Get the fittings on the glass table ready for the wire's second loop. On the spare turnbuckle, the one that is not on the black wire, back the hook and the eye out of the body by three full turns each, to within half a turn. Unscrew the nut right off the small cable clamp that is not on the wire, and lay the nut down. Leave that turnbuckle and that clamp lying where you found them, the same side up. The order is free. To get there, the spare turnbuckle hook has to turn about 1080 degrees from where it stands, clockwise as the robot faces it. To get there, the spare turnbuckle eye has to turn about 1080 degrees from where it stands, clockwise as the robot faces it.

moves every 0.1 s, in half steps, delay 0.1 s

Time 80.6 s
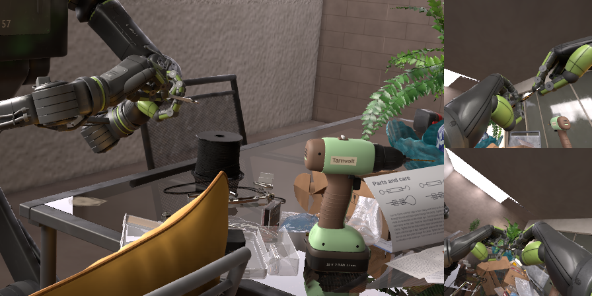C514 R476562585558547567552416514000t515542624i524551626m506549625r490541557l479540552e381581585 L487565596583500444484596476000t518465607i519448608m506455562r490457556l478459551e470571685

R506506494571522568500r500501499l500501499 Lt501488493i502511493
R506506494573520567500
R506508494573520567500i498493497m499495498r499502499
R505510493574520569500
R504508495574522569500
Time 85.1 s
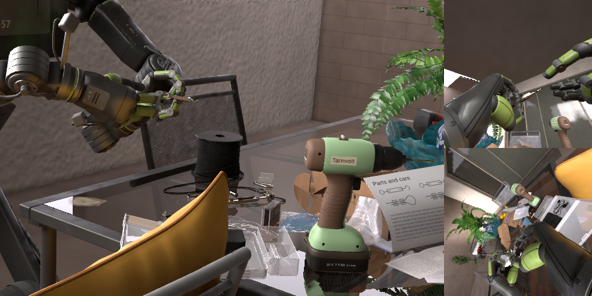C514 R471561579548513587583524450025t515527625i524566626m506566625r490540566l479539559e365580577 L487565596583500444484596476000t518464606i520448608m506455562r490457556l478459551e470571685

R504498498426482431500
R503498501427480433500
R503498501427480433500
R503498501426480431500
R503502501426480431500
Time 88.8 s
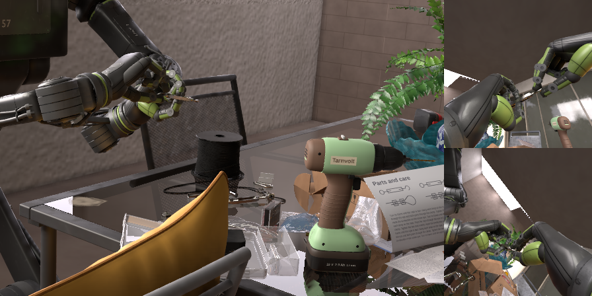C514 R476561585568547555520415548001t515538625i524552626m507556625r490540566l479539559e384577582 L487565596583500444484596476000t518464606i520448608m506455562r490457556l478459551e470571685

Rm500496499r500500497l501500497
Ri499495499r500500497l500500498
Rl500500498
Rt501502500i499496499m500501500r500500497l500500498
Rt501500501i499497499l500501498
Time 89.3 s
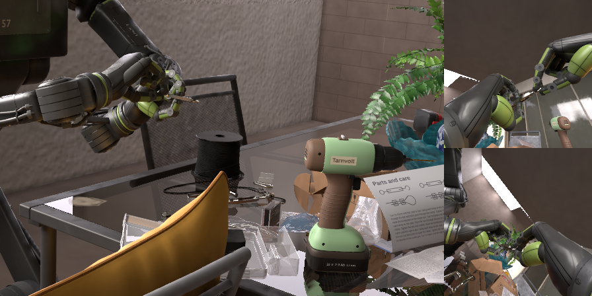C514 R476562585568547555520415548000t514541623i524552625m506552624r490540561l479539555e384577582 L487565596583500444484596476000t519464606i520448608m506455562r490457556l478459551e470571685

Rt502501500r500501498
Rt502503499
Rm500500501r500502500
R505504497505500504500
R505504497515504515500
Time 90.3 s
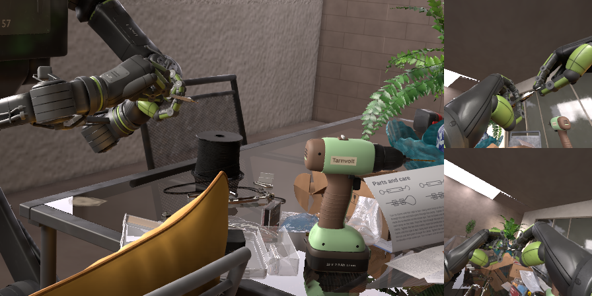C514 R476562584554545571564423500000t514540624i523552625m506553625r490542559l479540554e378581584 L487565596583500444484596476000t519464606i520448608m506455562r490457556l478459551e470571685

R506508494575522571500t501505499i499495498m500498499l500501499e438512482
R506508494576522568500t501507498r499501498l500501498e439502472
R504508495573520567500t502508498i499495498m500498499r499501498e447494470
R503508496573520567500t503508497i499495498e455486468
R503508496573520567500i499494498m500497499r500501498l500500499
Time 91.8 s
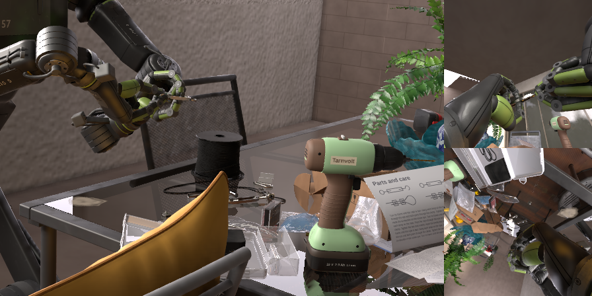C514 R476563585577491563491597524000t514543623i524551625m506550624r490543556l478541551e374568568 L487565596583501444484596477000t519464606i520448608m506455562r490457556l478459551e470571685

R501502502565516560500
R502502499546512543500
R504502498528508526500
R504502498513502511500
R503502496504500503500
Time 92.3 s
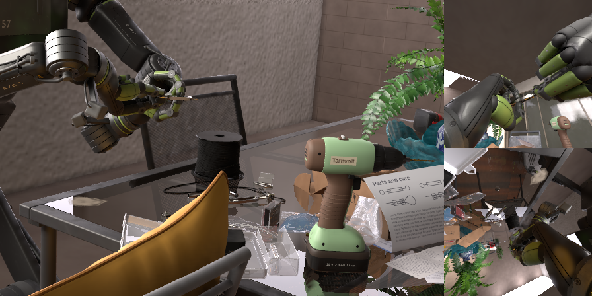C514 R475563585585499553465573559000t514542623i524551625m506551624r490543556l478541551e379565569 L487565596583500444484596477000t519465606i520448608m506455562r490457556l478459551e470571685

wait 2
Rt501505498i499497499m500499499
Rt500501500i500499500m500499500
Rt500498500i500502500m500502500 Li502511491
Rt500496500i500504500m500504500
Rt501492500i500510500m500509500r500499501l500499501
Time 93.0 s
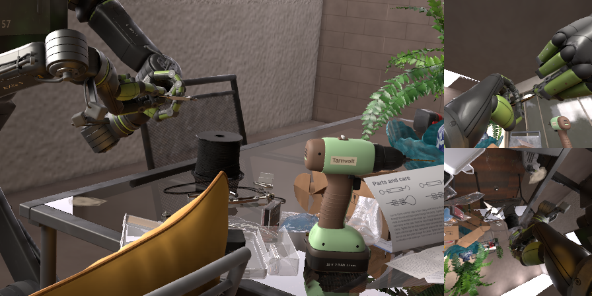C514 R475563585585499553465573559000t513540624i524552625m506551624r490543556l478541551e379565569 L487565596583500444484596477000t518465606i519448608m506455562r490457556l478459551e470571685

Rt502486500i501515499m500514501r500500503l500499504 Lt503488495i502510493
Rt502485500i500512500r500499505l500499503
Rt502488500i500506500m500507501r500497505l501499505
Rt500498501r500498505l501500503 Li502511492
Rt500503500r500499504l500500503
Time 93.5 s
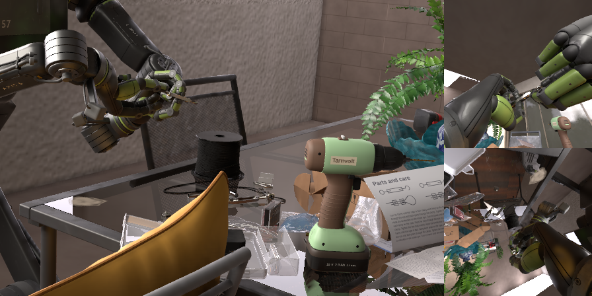C514 R475563585585499553465573559029t515523624i524567625m506566625r490541561l478540556e379566569 L487565596583500444484596476000t520464607i520448608m506455562r490457556l478459551e470571685

Rr500501503l500500502
Rt500503500r500500502
R503502496r500500502
R497500490l501500501
R489500483
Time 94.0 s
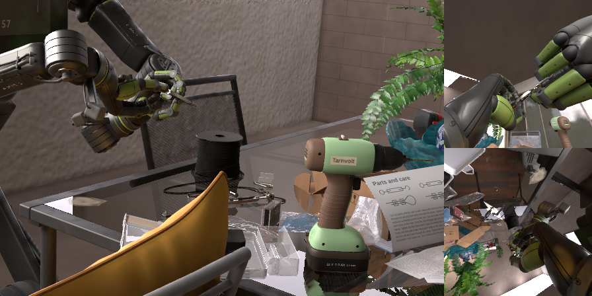C514 R475563585585499553465573559024t515527624i524566625m506566625r490540566l478540558e378565568 L487565596583500444484596476000t520465607i519448608m506455562r490457556l478459551e470571685

R483498477
R479496475l500499501
R479496475
R485498481
R496500489
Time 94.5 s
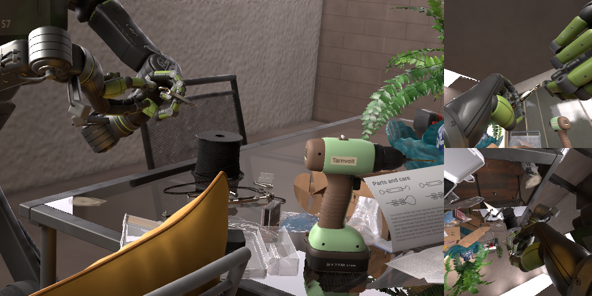C514 R469561579585499552465573559024t515527624i524566625m506566625r490541566l478539560e374565566 L487565596583500444484596476000t520465607i519448608m506455562r490457556l478459551e470571685

hold
R506502499
hold
Lt500488493
hold
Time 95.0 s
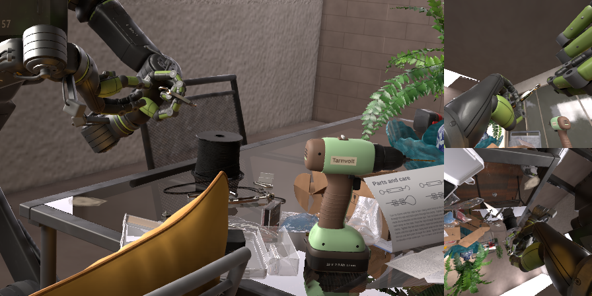C514 R468561578585499553465573559024t515527624i524566625m506566625r490541566l478539560e373565566 L487565596583500444484596476000t520465607i519448608m506455562r490457556l478459551e470571685

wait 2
Ri500501501
Rt500493501i499509502m499494496
Rt499480502i497523502m499482481
Rt500469500i496532499m499478464
Rt500468498i493528497m499487460
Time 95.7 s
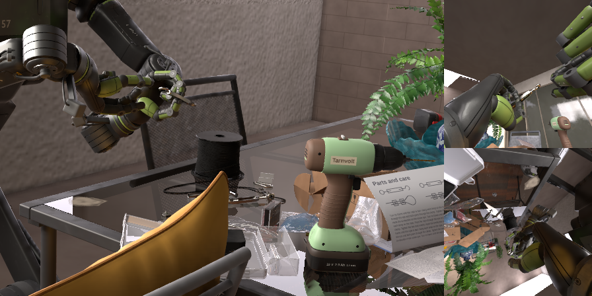C514 R468561578585499553465573559044t515510626i522588628m505548605r490541566l478539560e373565566 L487565596583500444484596476000t520465607i519448608m506455562r490457556l478459551e470571685

Ri494518496m500495473
Rt500489498i495507498m501499488
Rm501499494
Rm501500495
Rt500514501i500491501 L505504504e501506515
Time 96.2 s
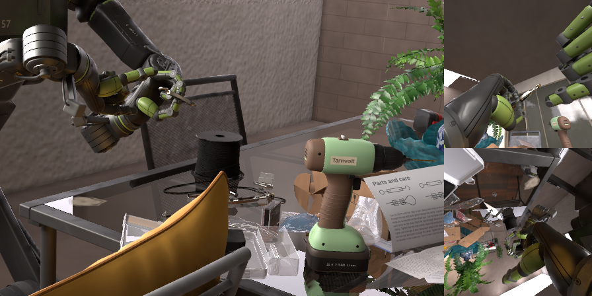C514 R468561578585499553465573559071t515488623i515605624m506543576r490541566l478539560e373565566 L487565596583500444484596476000t520465607i519448608m506455562r490457556l478459551e470571685

R502502495t500516501i500484501m500500499 L511500517503498501500e504514532
R496500489t500514501i500485501 L518494529514490501500e512512543
R489498481t500512500i500487500 L515490533540476503500e519500540
R485496476499500498500t500514500i500487500 L507488530562466505500e521488525
R479494475494498494500t500513500i500488500 L503490526575464507500e520482512
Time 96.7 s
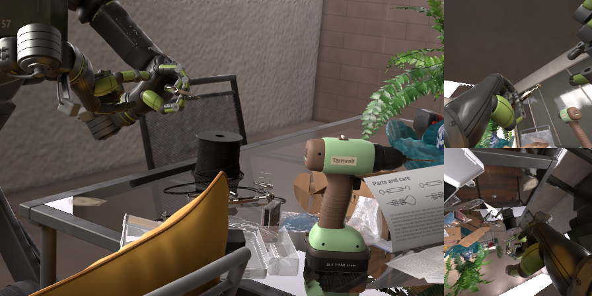C514 R465560575585498552465573559039t515510625i515583625m506544574r490541566l478539560e371564565 L490563604590516460483599501000t520465607i519448608m506455562r490457556l478459551e473571692

R476496477491494491500t500511500i500488500 L500494521583466505500e507496508
R475496479490492490500t500509500i500488500 L495496516586474503500e501500502
R474496487487492489500t500508500i500490500 L492498515585482501500
R476498493485490485500t500507500i500495500 L492498514589488500500e502494492
R477498499485488485500t500503500i500497500 L492500511589494497500t499488493
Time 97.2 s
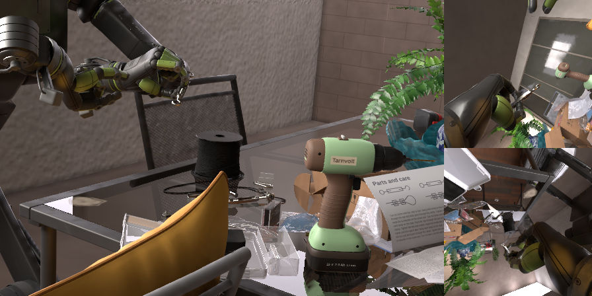C514 R457558571581495559470583548016t515524625i515567625m506543574r490541566l478539560e365563563 L488561610595532502474570566000t520465607i519448608m506455562r490457556l478459551e475569691

R481498506485488485500 L490502510588500495500
R483500511485488485500t500505499i500493499m500500498r500500499l501500499 L490502510587506493500
R487502518487488484500t500502500i500498500m500500499r500499500l501500500 L487504509587512493500
R491504525487486484500t500501500i500501500m500500501 L487506509586516490500e521460489
R496506530488486486500m500500501 L485506510585522488500e524454489
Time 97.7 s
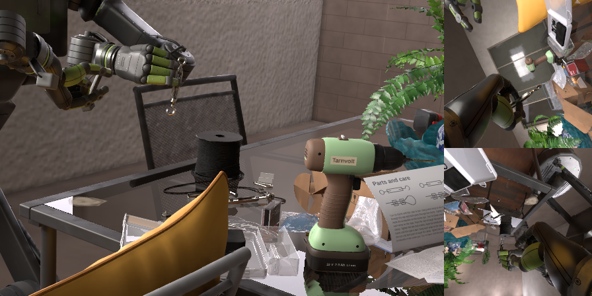C514 R451557576572492569478592533011t515528624i516564625m506543573r490540566l479539560e361565563 L484561614597515516484500599000t519465607i519448608m506455562r490457556l478459551e479561688

R500504530492488489500 L485506510584526486500
R504506532493490490500r500501500 L487508509581530486500
R508508532493492492500 L486506508579534482500
R513508532495492496500 L483506507576538481500e522442495
R517508532498494496500 L482506505574542480500e522436495
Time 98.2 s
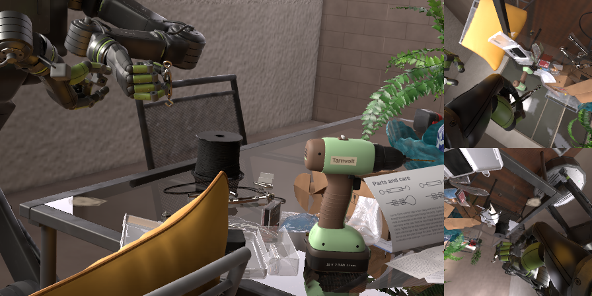C514 R451558585565492576484596525012t515528624i516566625m506543574r490540566l479539560e361568565 L479561615599495490504432573000t519465607i519448608m506455562r490457556l478459551e485549688

R519510531498496496500 L483506502573546479500e519440497
R518510529498498496500 L482508501570548478500
R520508528 L481506494565548478500
R518508524 L479506486551540481500
R513508516 L479508477529524491500
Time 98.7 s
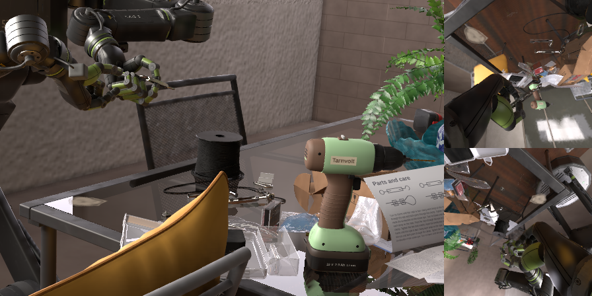C514 R455559593563491577486596523012t515528624i516566625m506543574r490540566l479539560e364570567 L472562613584495446505402517000t519465607i519448608m506455562r490457556l478459551e489535687

R511506508 L482510476512510498500
hold
L500504496
hold
hold
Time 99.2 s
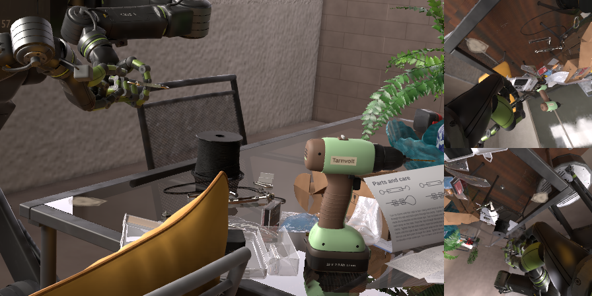C514 R456560595563491577486596523012t515528624i516566625m506543574r490540566l479539560e364571567 L469563610581497442505401512000t519465607i519448608m506455562r490457556l478459551e487535684

Lt498488493
hold
L504502498
hold
hold
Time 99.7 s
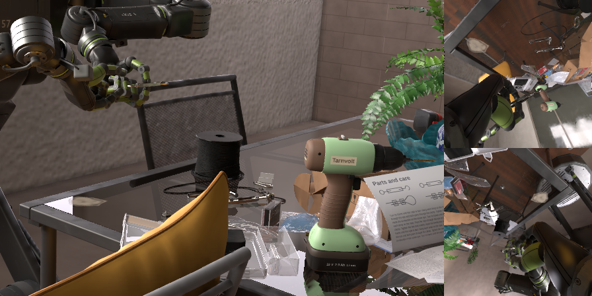C514 R456560595563491577486596523012t515528624i516566625m506543574r490540566l479539560e364571567 L469563610581497442505401512000t517464607i519447608m506455562r490457556l478459551e487535684

hold
R507510505493498492500
R511516512488496486500
R516514516492496489500
R517510518
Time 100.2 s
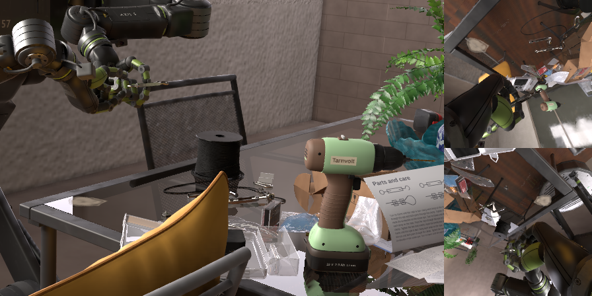C514 R457562597561491579492598517012t515528624i516566625m506543574r490540566l479539560e365572569 L469563610581497442505401512000t517464607i519447608m506455562r490457556l478459551e487535684

R516508516
R515508515
R512506509
R510504506
hold
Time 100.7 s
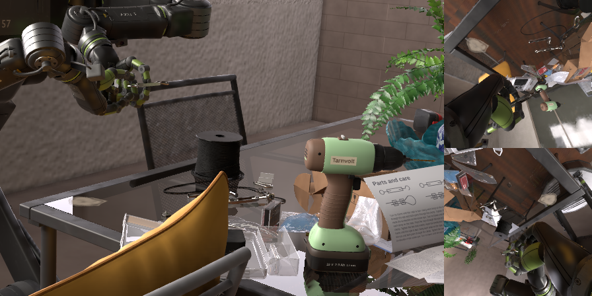C514 R460563601561491579493598517012t515528624i516566625m506543574r490540566l479539560e367573570 L469563610581497442505401512000t517464607i519447608m506455562r490457556l478459551e487535684

R504504500
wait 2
Rt500505500i500496500
hold
Rt500505500i500496500
Rt500505500i500495500
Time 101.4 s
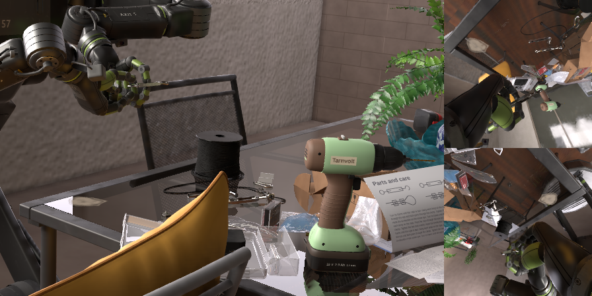C514 R460563601561491579492598517006t515532624i516562625m506543574r490540566l479539560e367573570 L469563610581497442505401512000t517464607i519447608m506455562r490457556l478459551e487535684

Rt500504500
Rt500504500i500495500
Rt500505500i501495500
Ri501495500
Rt500505500i501495500
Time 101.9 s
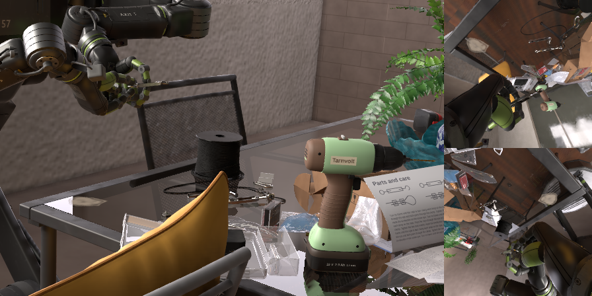C514 R460563601561491579493598517000t515538625i516555626m506543574r490540566l479539560e367573570 L469563610581497442505401512000t517464607i519447609m506455562r490457556l478459551e487535684

Rt500502499
Rt500505498i500496498m500500499r500500499l500500499
Rt501506497i501495497m500500497r500500497l500500497
Rt501505498i501497498
Rt501505499i501496499m500500497r500500497 Lt502489494
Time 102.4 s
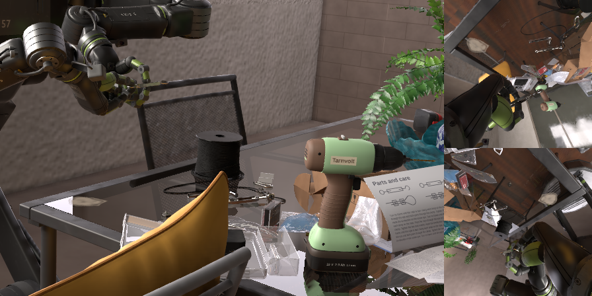C514 R460563601561491579492598517000t515540624i517552625m506543572r490540564l479539557e367573570 L469563610581497442505401512000t516464606i519447609m506455562r490457556l478459551e487535684

Rm500500497r500500497l500500498
Rt501505499m500500497l500501498
Rt501506498m500500497r500500497l501501498
Ri500495498m500500497r500501498l500501498
R504504498499500498500m500501498r500501498
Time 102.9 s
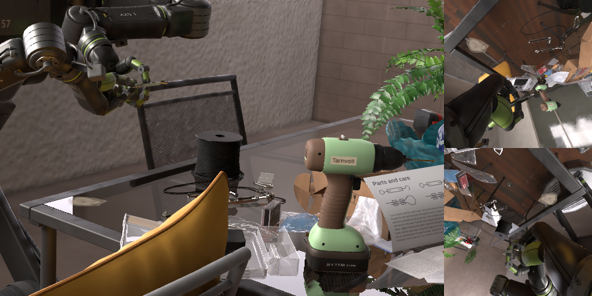C514 R460563601561491579492598517000t515540624i517552625m506544567r490540560l479540555e367573570 L469563610581497442505401512000t516464606i519447608m506455562r490457556l478459551e487535684

R505504497492498489500m500501498l500501499
R505504497481494474500t501506498r500501498l500501499
R507502496466488450500t501507498i501495498l500501499
R508502493451482431500m500500499
R508502493444480421500l500500499
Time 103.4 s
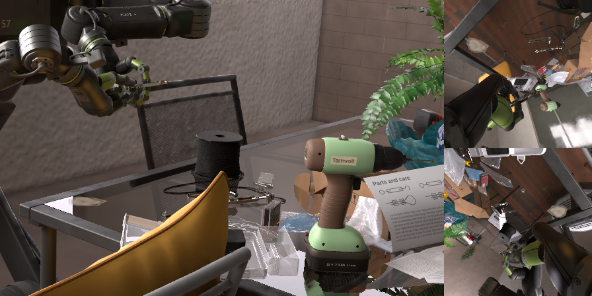C514 R460563601550491586527596494000t515541624i517552625m506545565r490542558l478541553e363576572 L469563610581497442505401512000t516464606i519447609m506455562r490457556l478459551e487535684

R509500495441480416500t501508498i501494498m500500499r499501499
R509500495439480413500t501509497i501493497m500500498r499501498l500500499
R507498496439478413500t501510497i501491497
R508498498440478414500t501510496l500501499
R508498498440480414500
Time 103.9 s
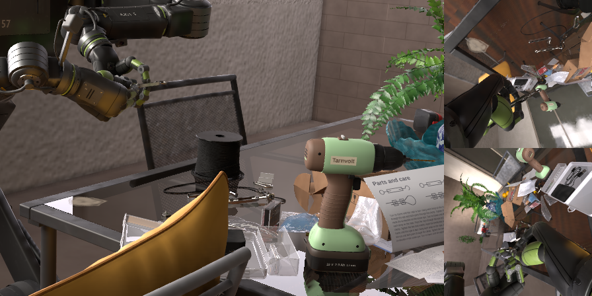C514 R461562600530514594591524468000t515541624i517552625m506545563r490543556l478542551e359583578 L469563610581497442505401512000t516464606i519447609m506455562r490457556l478459551e487535684

R506498499440480414500
R504498500439478413500
R503498501439478413500
R501498502440478414500
R501500502441480416500t501509497i501492497
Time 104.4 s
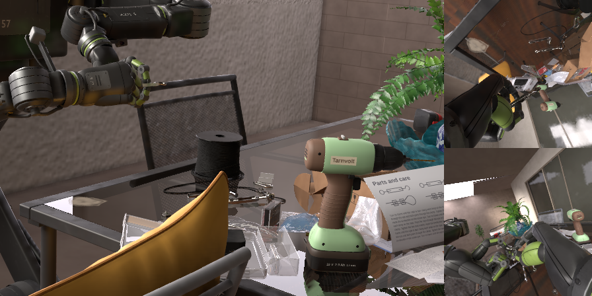C514 R461562600533538587583445493000t515540624i517552625m506545563r490543556l478542551e366587586 L469563610581497442505401512000t517464606i519447609m506455562r490457556l478459551e487535684

R501502502445482423500t501506498i501496498
R501502502459486442500t501505499i501497499m500500501r500500501l501499501
R503502501473490462500m500500502r500499502l501499502
R503504501486494483500m500500503l501499502
R504504498t500506498r500499502
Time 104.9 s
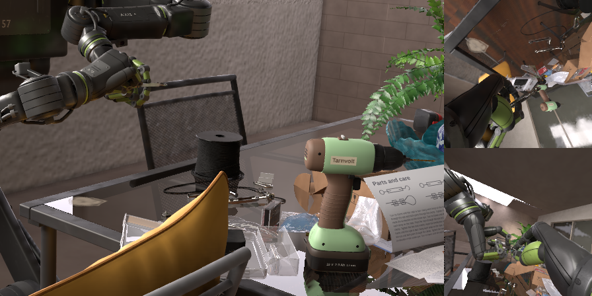C514 R461561601544547577548416524000t516539625i517553625m506545565r490542558l478541553e373587588 L469563610581497442505401512000t517464606i519447609m506455562r490457556l478459551e487535684

hold
R504504500500500500500
hold
Rt500504499i500497499
Rt500502500i500499500 Lt503489494
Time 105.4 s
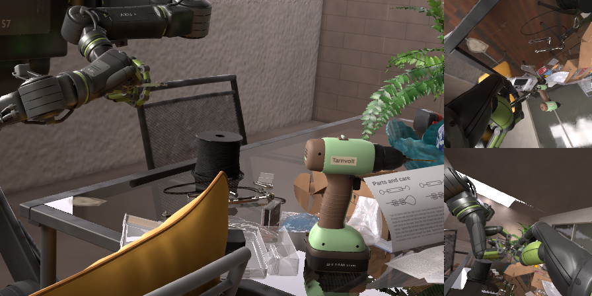C514 R461561601544547577548415524000t516539625i517552625m506545566r490541559l478541553e373586588 L469563610581497442505401512000t517464606i519447609m506455562r490457556l478459551e487535684

Rt500499500i500501500
Rt500497500i500504500
Rt500495500i500506500
Rt500488499i499515500m500500502r500500502l500500502
Rt500491500i498515500r500500503
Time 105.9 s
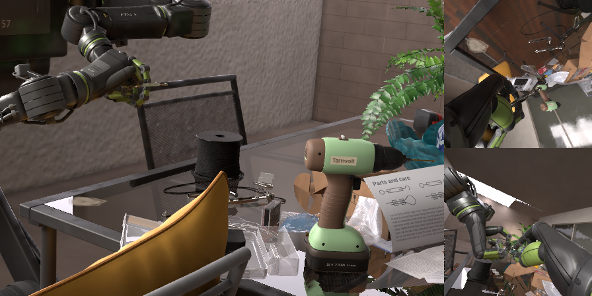C514 R461561601544547577548416525004t515533625i517559625m506545567r490541559l478541554e373587588 L469563610581497442505401512000t517464606i519447609m506455562r490457556l478459551e487535684

Ri498510500m500498505r500500504l501498503
Ri499502500l501498503
Ri500498500m500500505r500500502l501499503
Rm500500502r500500502
R502502495m500500502l500500502
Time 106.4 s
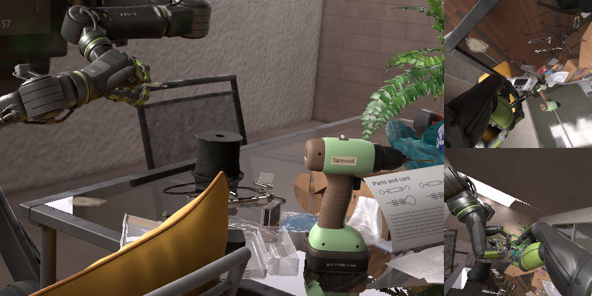C514 R461561601544547577548416524013t515527625i515567625m506543573r490541564l479539558e373587588 L469563610581497442505401512000t517464606i519447609m506455562r490457556l478459551e487535684

R500502491501500502500m500500502
R495500482509502513500r500499501
R491500475520506528500
R492502477534514550500r500499501
R497504481548518572500
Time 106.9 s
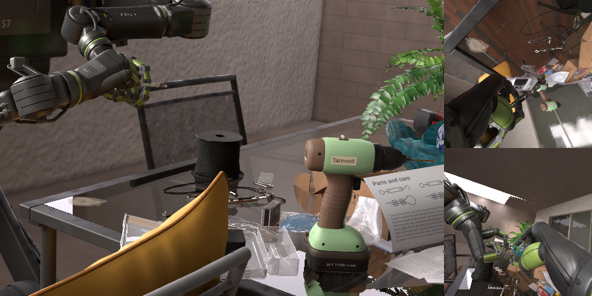C514 R459561597538544581566425510013t515527625i515567625m506543574r490540566l478539559e368586586 L469563610581497442505401512000t517464606i519447609m506455562r490457556l478459551e487535684

R500506487559520584500
R501508490563522586500
R501510493564524588500
R501508493562522589500
R500508496563522591500
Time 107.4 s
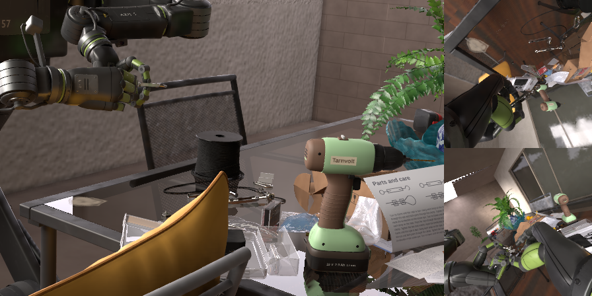C514 R457561595529520594595503470013t515527625i515567625m506543575r490540566l478539560e357582577 L469563610581497442505401512000t517464606i519447609m506455562r490457556l478459551e487535684

R501508497563522591500
R499508498562522589500
R499508498562524589500
R497508499563524591500
R498506501563522591500
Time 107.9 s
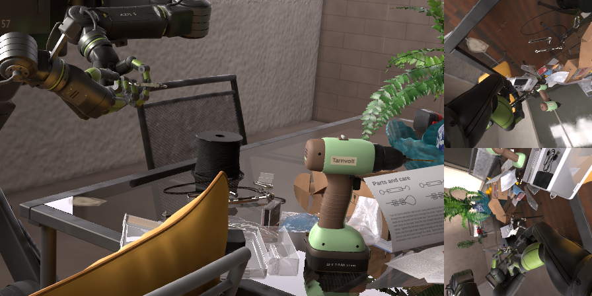C514 R456561595544494590548586482013t515527625i515567625m506543575r490540566l478539560e356573568 L469563610581497442505401512000t517464606i519447609m506455562r490457556l478459551e487535684

R498504501560520586500
R501502502555520580500
R501502502542514561500
R503502501528508539500
R504502498512504518500
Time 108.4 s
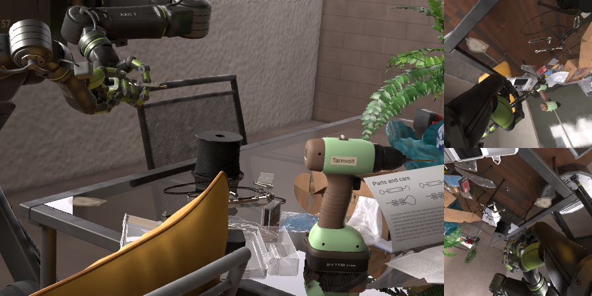C514 R456561595562491578487597521013t515527625i515567625m506543575r490540566l478539560e361567564 L469563610581497442505401512000t517464606i519447609m506455562r490457556l478459551e487535684

R504502500503502505500
hold
hold
R511498503509502513500
R516496509519506526500
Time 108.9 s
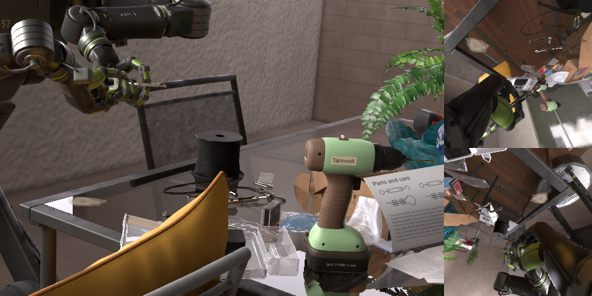C514 R456561595564492576482595526013t515527625i515567625m506543575r490540566l478539560e363567564 L469563610581497442505401512000t517464606i519447609m506455562r490457556l478459551e487535684

R519500515513506520500
R519506517
R516508516
R514506513
R512506509
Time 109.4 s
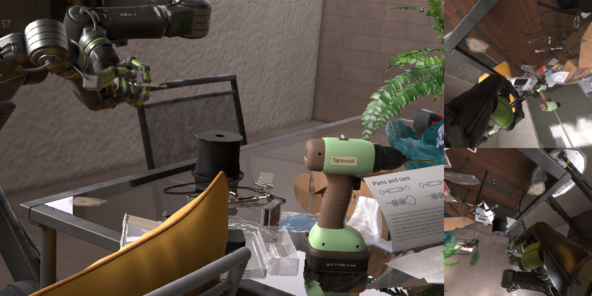C514 R460561600567493574474591532013t515527625i515567625m506543575r490540566l478539560e367567565 L469563610581497442505401512000t517464606i519447609m506455562r490457556l478459551e487535684

R510504506
R506504503
hold
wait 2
Rt500507499i500496500
hold
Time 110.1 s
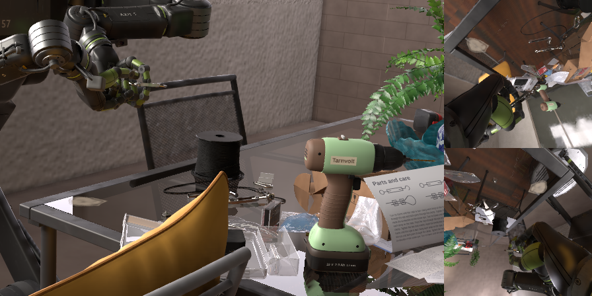C514 R461562601567493574474591532013t515527625i515567625m506543575r490540566l478539560e367567566 L469563610581497442505401512000t517464606i519447609m506455562r490457556l478459551e487535684

Ri500496500
Rt500504500i500496500
Ri500496500
Rt499503500i500496500
Rt499504500i500496500
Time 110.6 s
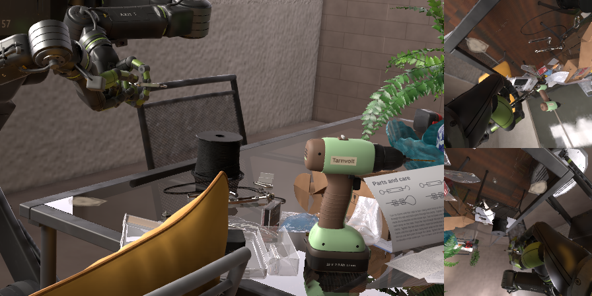C514 R461562601567493574474591532002t515535624i516560625m506543575r490540566l478539560e367567566 L469563610581497442505401512000t517464606i519447609m506455562r490457556l478459551e487535684

Rt500504500i501496500
Rt500504500i500495500
Rt500505500i500495500
Rt500505500i500495500
Rt500502499i500498499
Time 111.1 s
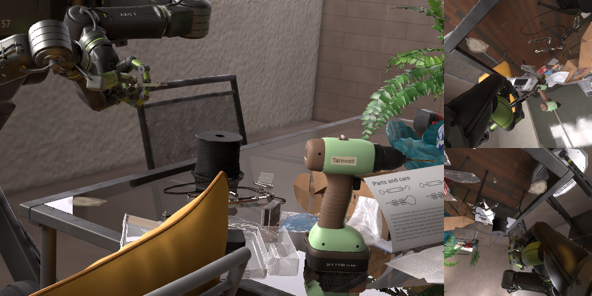C514 R461562601567493574474591531000t515540625i516555626m506543575r490540566l478539560e367567566 L469563610581497442505401512000t517464606i519447609m506455562r490457556l478459551e487535684

Rt501506497i501494497m500500498r500500499l501500499
Rt502510495i502490495m500500497r500500497l501500497
Rt502513495m500500497
Rt502515495i502490496m500500497r500500497
Rt502513496m500500497r500500497l501500497 Lt503490495i503512491
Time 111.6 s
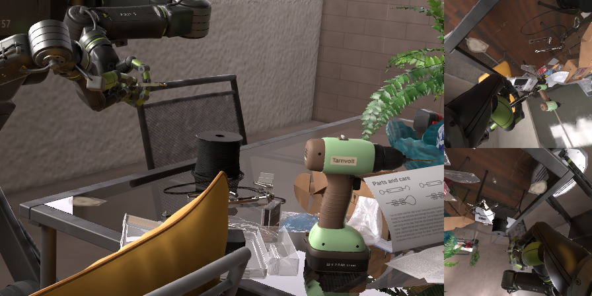C514 R461562601567493574474591531000t515541624i517552625m506543572r490540563l479539557e367567566 L469563610581497442505401512000t517464606i519447609m506455562r490457556l478459551e487535684

Rm500500497
Ri502488496m500500497r500500497
Rt502512496m500500497r500501497l500500498
hold
Rm500500497r500501498l500501498
